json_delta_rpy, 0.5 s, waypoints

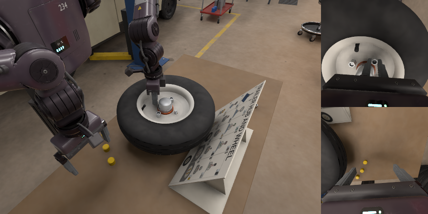R 338 -261 221, -1 1 -100, -25 -97 -1, 110. L 409 63 160, 0 0 -100, -30 95 0, 18. Base. Camera 624 -442 664, -25 66 -71, 95 32 -4

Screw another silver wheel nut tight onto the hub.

{"right": {"position": {"x": 0.1, "y": 0.0, "z": 0.0}, "rotation": {"roll": -0.1, "pitch": 0.0, "yaw": 0.0}}, "left": {"position": {"x": -0.7, "y": -1.0, "z": 0.1}, "rotation": {"roll": 0.1, "pitch": 0.0, "yaw": -1.4}, "grip": 0.30}}
